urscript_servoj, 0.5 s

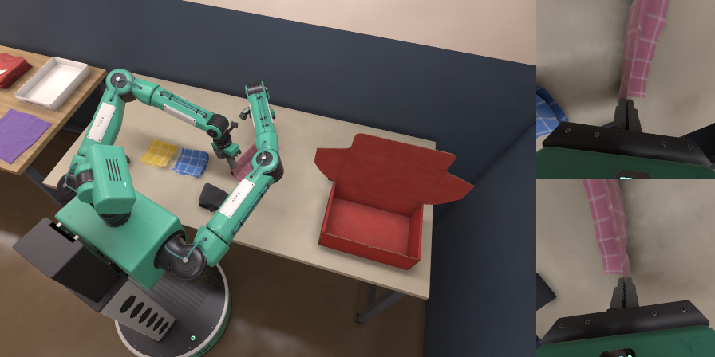R joints 100 6 -100 50 93 -101 -134, 747 -90 889, -4 -26 -96, 7 96 -27, 2. L joints 115 14 -109 100 118 -60 73, 514 -75 890, -3 -27 -96, -7 -96 27, 2. Torso joints 463. Base. Camera -82 -613 2019, 46 28 -84, 53 -85 1
servoj([1.7473, 0.1046, -1.7457, 0.8666, 1.6278, -1.7702, -2.3386]) # right
rq_move(250) # right
servoj([2.0099, 0.2485, -1.9008, 1.7507, 2.0545, -1.0408, 1.2658]) # left
rq_move(250) # left
set_torso([0.463])
set_base([0.000, 0.000, 0.0000])

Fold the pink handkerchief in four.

servoj([1.6969, -0.0902, -1.8388, 0.6550, 1.5809, -1.8003, -2.3673]) # right
rq_move(247) # right
servoj([1.9292, 0.4108, -1.9282, 1.8533, 2.0083, -0.9032, 1.1862]) # left
rq_move(248) # left
set_base([0.000, 0.000, -0.0002])
